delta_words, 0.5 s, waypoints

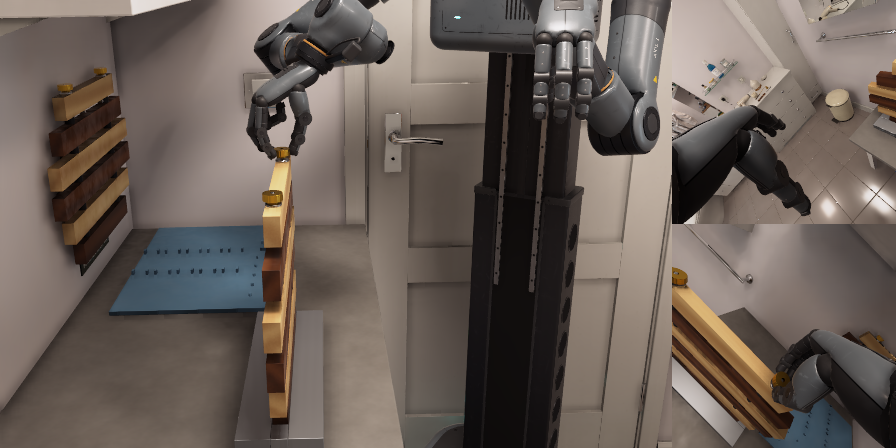R -91 271 1145, 1 100 0, -98 1 -22, 18, tips 16 29 123, 25 64 125, 6 63 124, -13 42 58. L 263 163 918, 0 100 0, 23 0 97, 96, tips 17 13 122, 29 -106 123, 6 -107 125, -18 -107 121. Camera 627, -1 33 94, 100 2 0

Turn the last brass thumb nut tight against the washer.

R right 0 ccw 15 open 5t500497500i500503500m500503500r500499501 L right 0
